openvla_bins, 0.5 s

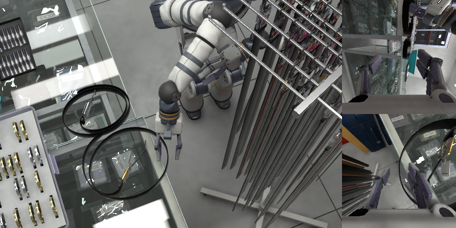R -9 128 1608, -3 83 55, -100 -6 4, 46. L 111 -125 1707, -83 56 8, -27 -26 -93, 87. Camera 1559, -1 -41 -91

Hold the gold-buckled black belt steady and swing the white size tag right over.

128 129 130 128 128 128 13 129 124 129 128 128 129 192
